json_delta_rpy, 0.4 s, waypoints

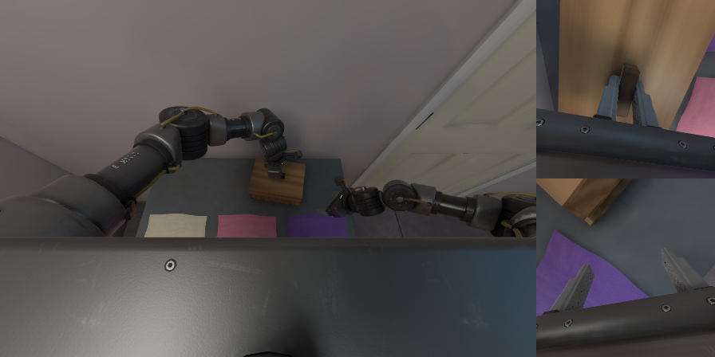R 376 -239 889, 30 30 -90, 71 -71 0, 88. L 495 -44 905, -2 -13 -99, -99 17 0, 18. Base. Head 0 63. Camera 114 -1 1620, 45 0 -89, 0 -100 0

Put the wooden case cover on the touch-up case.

{"right": {"position": {"x": -0.2, "y": 0.4, "z": 0.2}}, "left": {"position": {"x": 0.5, "y": -2.2, "z": -2.2}, "rotation": {"roll": 0.0, "pitch": 0.0, "yaw": -0.5}, "grip": 0.00}}
